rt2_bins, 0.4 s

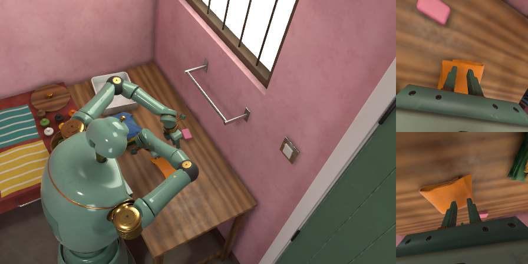R 449 120 101, 39 8 -92, -4 100 7, 24. L 563 121 99, 18 -19 -96, 1 -98 20, 24. Base. Camera -169 -821 1672, 43 47 -77, 82 -56 12

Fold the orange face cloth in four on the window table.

0 126 138 113 115 127 128 156 123 137 113 132 130 128 174 128 128 128
